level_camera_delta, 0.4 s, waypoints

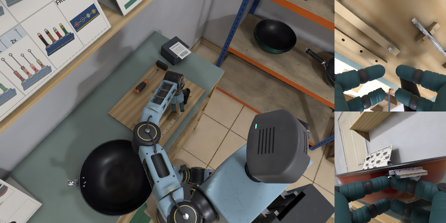R 27 1028 229, -95 -31 -9, -15 16 98, 0, tips 19 -7 109, 19 8 109, -19 6 111, -19 -7 112. L 142 1027 576, 21 98 2, -9 -1 100, 12, tips 19 14 109, 19 -14 109, -19 -14 109, -19 14 109. Base. Camera 1090, 8 88 46, 100 -9 0

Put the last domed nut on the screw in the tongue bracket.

R500500500500500500500t500503497i500494496m500498499r500502499 L497545499499500500499t500500500i500500500m500500500r500500500 B500500500
